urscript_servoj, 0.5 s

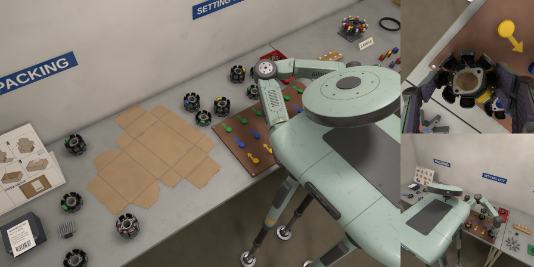R joints 16 102 79 116 75 94 92, 329 -415 74, 0 0 -100, 72 69 0, 82. Torso joints 566. Base. Camera -113 639 1225, 48 -32 -82, -55 -83 0
servoj([0.2871, 1.7759, 1.3824, 2.0245, 1.3093, 1.6465, 1.6076])
rq_move(82)
set_torso([0.566])
set_base([0.000, 0.000, 0.0000])

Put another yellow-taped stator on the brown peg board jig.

servoj([0.2889, 1.7560, 1.4167, 2.0354, 1.3415, 1.6224, 1.5985])
rq_move(101)
